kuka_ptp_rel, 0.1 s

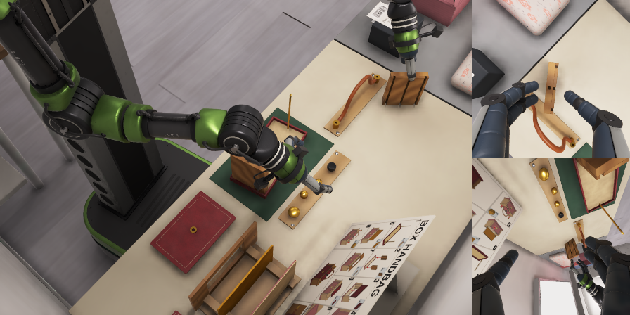R joints -19 3 98 -8 -52 -117, 571 6 1025, 22 57 -79, -89 44 7, 104, tips 0 -61 146, 12 60 147, -12 60 147. L joints 28 24 60 40 -70 77, 634 451 939, 24 19 -95, 52 -86 -4, 39, tips 0 29 145, 12 -28 146, -12 -28 146. Torso joints 815. Base. Camera 771 -534 2039, -30 41 -86, 84 53 -4

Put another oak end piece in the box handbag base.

R: GRIP(103.6)
L: PTP_REL {A1 0.05, A2 0.79, A3 -2.27, A4 0.42, A5 1.09, A6 -1.10}
L: GRIP(39.3)
